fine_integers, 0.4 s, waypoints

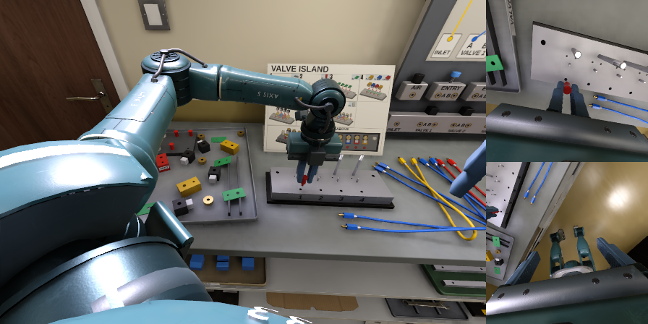R 349 -51 1206, 0 0 -100, 0 -100 0, 110. L 466 222 987, 0 0 -100, 67 -74 0, 14. Base. Head 46 40. Camera 89 61 1355, 54 55 -64, 72 -70 0
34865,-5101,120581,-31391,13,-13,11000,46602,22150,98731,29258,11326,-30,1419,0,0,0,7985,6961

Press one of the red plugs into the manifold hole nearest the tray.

34867,-5099,120578,-31391,14,-11,11000,46431,22370,96875,29258,11335,-29,0,2,1,0,7965,6962
